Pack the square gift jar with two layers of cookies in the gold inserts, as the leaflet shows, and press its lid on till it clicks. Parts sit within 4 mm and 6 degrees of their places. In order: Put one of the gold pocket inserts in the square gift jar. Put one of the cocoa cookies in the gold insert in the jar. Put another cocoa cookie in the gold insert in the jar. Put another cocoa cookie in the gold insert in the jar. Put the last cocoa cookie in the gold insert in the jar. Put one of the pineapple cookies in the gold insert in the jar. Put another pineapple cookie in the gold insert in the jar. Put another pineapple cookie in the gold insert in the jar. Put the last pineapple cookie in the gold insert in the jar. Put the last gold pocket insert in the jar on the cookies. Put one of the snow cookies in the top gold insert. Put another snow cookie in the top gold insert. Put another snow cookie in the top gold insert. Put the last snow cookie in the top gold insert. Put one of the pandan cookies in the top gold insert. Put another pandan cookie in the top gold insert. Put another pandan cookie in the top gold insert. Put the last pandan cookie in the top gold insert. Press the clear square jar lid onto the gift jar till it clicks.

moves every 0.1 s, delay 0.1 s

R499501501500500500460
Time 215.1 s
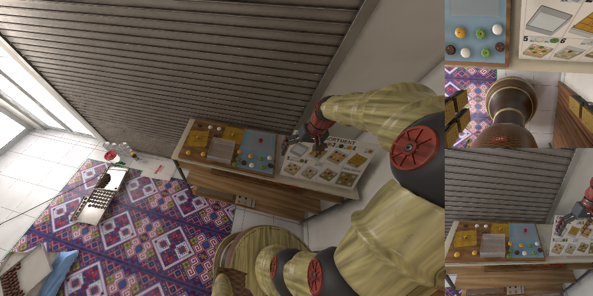C556 R585659351500600501599500485132e553534270

R493500505500500500460
R483499511500500500460
R469499520500501500500
R457500527
R450504530499501500460
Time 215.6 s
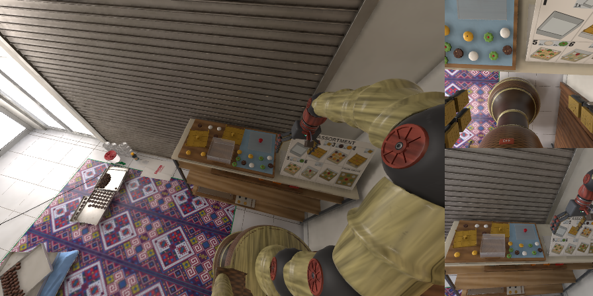C556 R574658358500600501599500484125e551534274

R448507532499501500460
R449512532500501501460
R449515531501501501460
R450519530500502501460
R450522530500502501465
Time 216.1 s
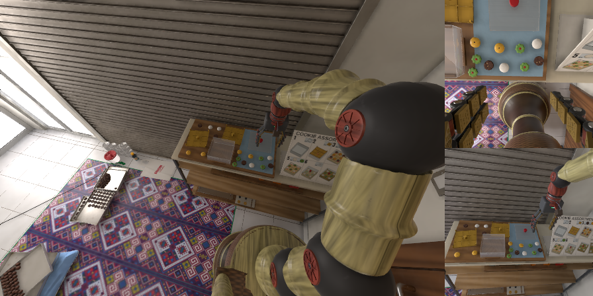C556 R552663371501600500598499482086e546538284

R452526530
R453529529501501501500
R453530528
R453530528500501501500
R453530528500502501500
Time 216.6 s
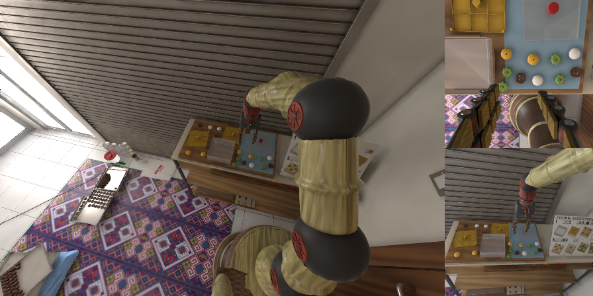C556 R525677386501600500598499480055e534550304

R454530529
R454530528
R454530528501501501500
R460526525
R469520520501501501500
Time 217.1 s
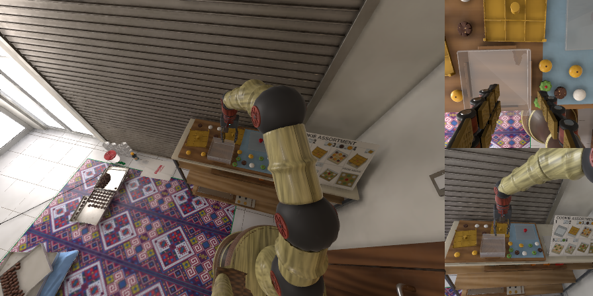C556 R505690398501600499597499477055e525562316

R482512513
R492507506
hold
hold
hold
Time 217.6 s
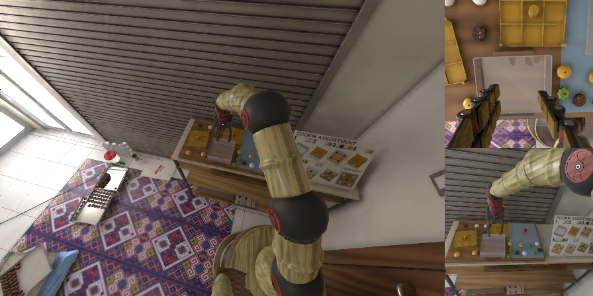C556 R498694402500600500597500477055e520568321

hold
R499502502
R498503503
hold
hold
hold
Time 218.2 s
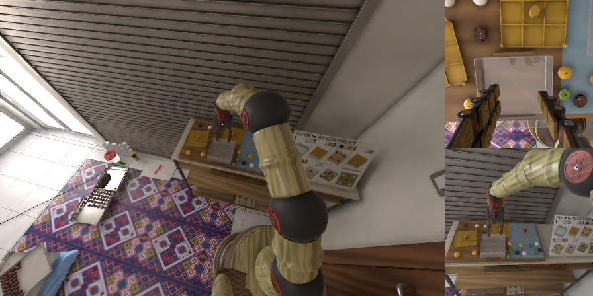C556 R498695402500600500597500477055e520569322

hold
R500501500 B501501500
R500501498 B503501500
R501502497 B505502500
R501502495 B506503500
R502501494 B507504500
R501501492 B509504500
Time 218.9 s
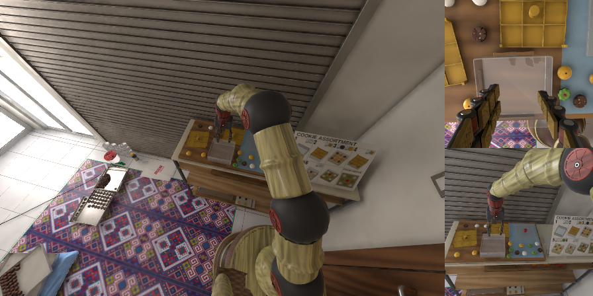C556 R499695400500600500597500477055e520567320

R502501490 B510505500
R503502489 B511506500
R504501488 B513506500
R504501486 B514507500
R504501486 B514507499
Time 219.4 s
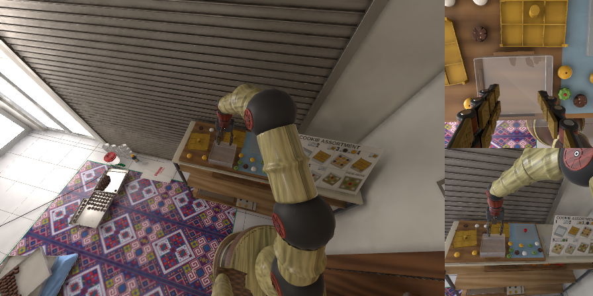C556 R501695394500600501597500477055e522563317

R504501485 B515507499
R504501485 B516507500
R505501485 B516508500
R504502485 B516508500
R504501485 B516508500
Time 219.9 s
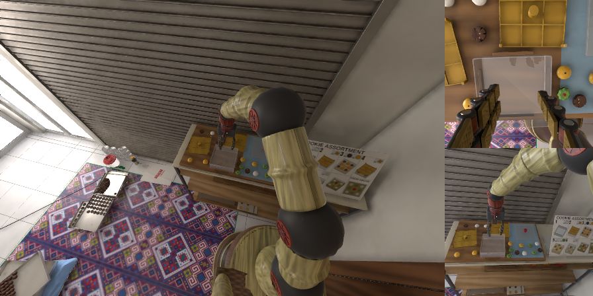C556 R503695386500600501597500477055e523559312

R504501485 B515508500
R504501485 B514507500
R503501486 B514507500
R504501487 B514507499
R503501489 B513506499
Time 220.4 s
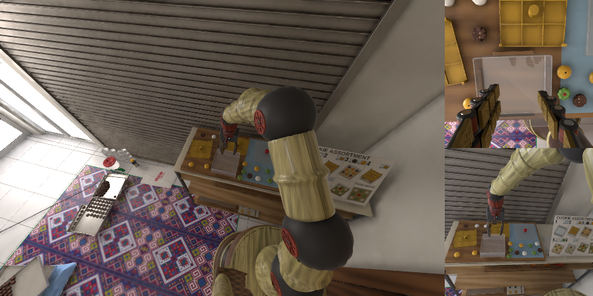C556 R506695378500600501597500477055e524555308

R503502490 B511505500
R502501491 B510505500
R502501491 B509505500
R501501493 B508504500
R501501495 B506503500
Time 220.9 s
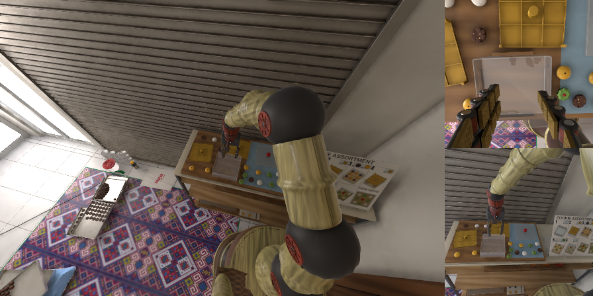C556 R508695372500600501597500477055e526553304

R501501497 B504502500
hold
hold
hold
R504504511500500500479
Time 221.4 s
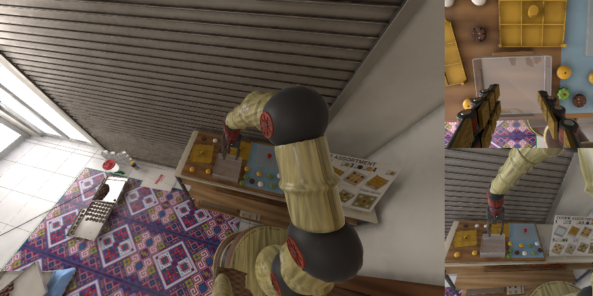C556 R508695371500600500597500477055e526553303

R510508522500501500500
R518512537499502500500
R522516546499502500500
R524521550500502500500
R523524548501502500500
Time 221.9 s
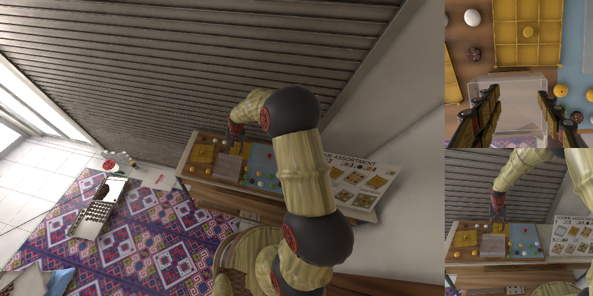C556 R516700386500600499597500475049e530562316

R520528542
R516531534501501499500
R510531523
R505527514502501500500
R502517506
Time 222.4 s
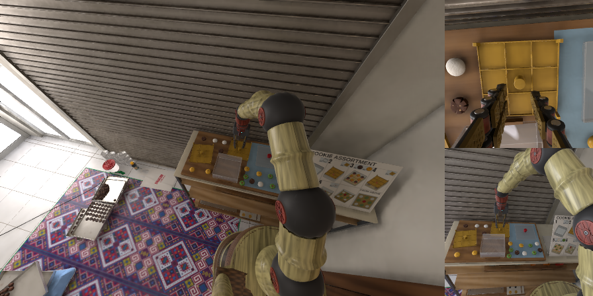C556 R525714402500600499596500473034e532577329

hold
hold
hold
R498502501
hold
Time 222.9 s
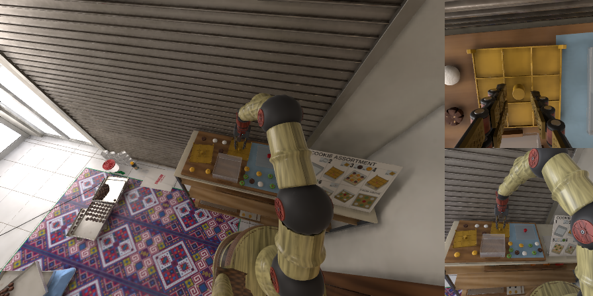C556 R525716403500600500596501472034e532577329

hold
hold
R498501501
hold
hold
hold
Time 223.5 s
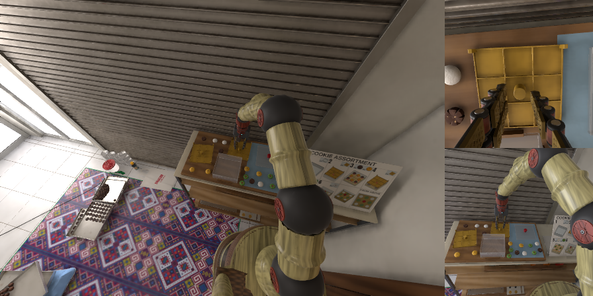C556 R525716403500600500596501472034e532578329

R500507502
R501513503
R501517502
R500515502
R499510501
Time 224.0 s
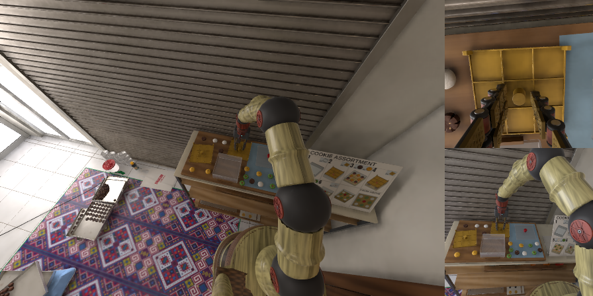C556 R525721404500600500596500472034e532580331

R499506502
R499503501
hold
R499501501499500500490
R499502501499500500475
hold
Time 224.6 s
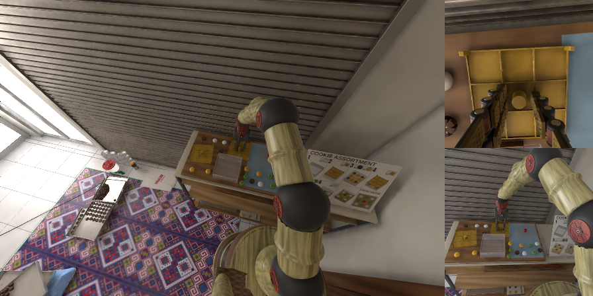C556 R525723404500600500596500472034e532582332

hold
hold
hold
hold
hold
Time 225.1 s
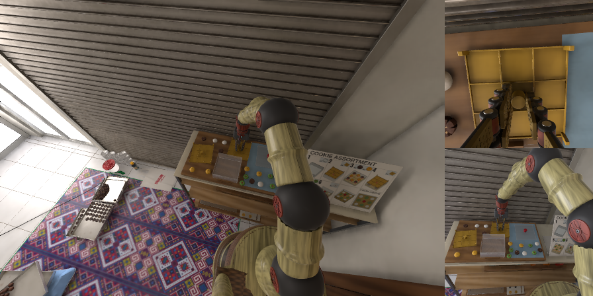C556 R525723404499600500596500472018e532582332

hold
hold
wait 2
R500500501
hold
hold
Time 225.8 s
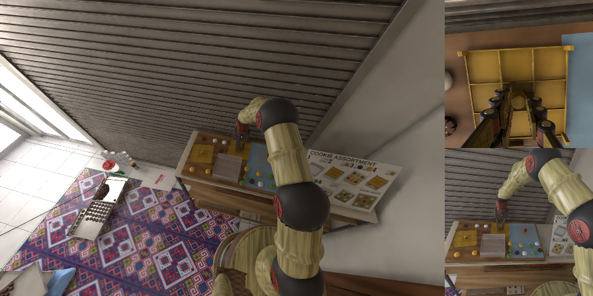C556 R525723404499600500596500472018e532582332

hold
R499492501
R499480502
R499464502
R498457499
R494461491499499499500
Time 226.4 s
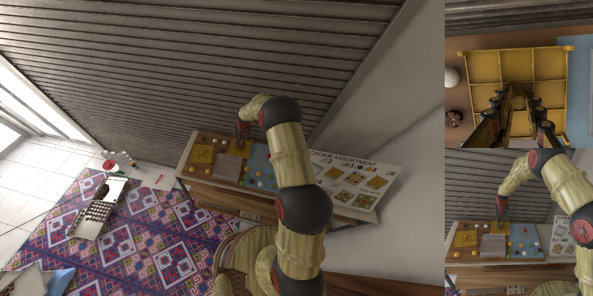C556 R525712404499600500596501472018e533574327

R488472481
R480487468498499498500
R475495459497499498500
R472500453496499498500
R473501453495499498500
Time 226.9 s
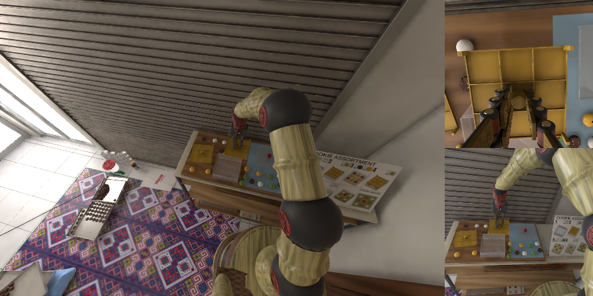C556 R517702389502600498597498474018e528563316

R474502455495499498500
R476502458496499499500
R480505467497499500500
R486506478498499500500
R493506490
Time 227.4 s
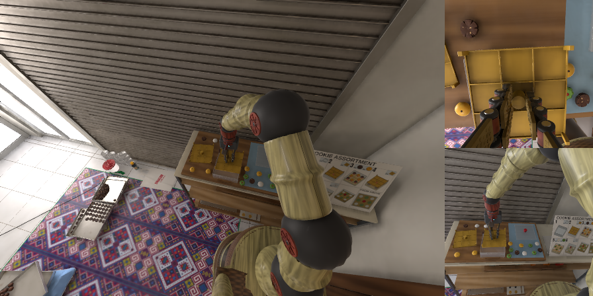C556 R506703368504600493597494476018e522559309

R497503498
hold
hold
R499504501500501500500
R498508501
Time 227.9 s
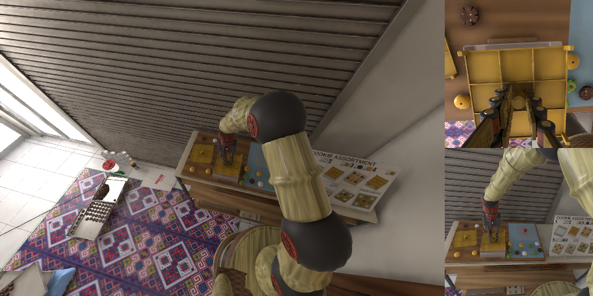C556 R505704366504600492597494476018e521559308

R499509501499501500500
R499507502
R498505504
R497504505
R497504504502500501500
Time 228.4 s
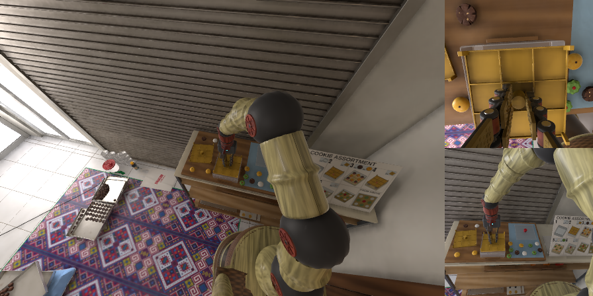C556 R504707367504600492597494475018e521561311

R499505501504500502500
R500507499506500503500
R500508500505500503500
R500513500503500502500
R499517501
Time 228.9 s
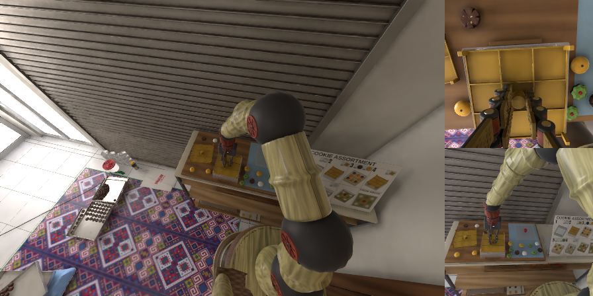C556 R504710367500600499597499475018e522561309

R499522500
R499522500
R500519500
R499514501
R499510501
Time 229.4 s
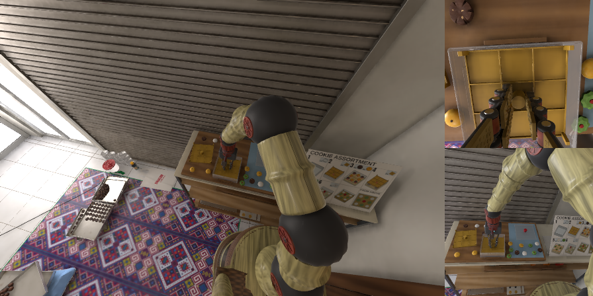C556 R505719366500600499597500475018e520566313

R499508501
hold
hold
hold
R499501501500500500512
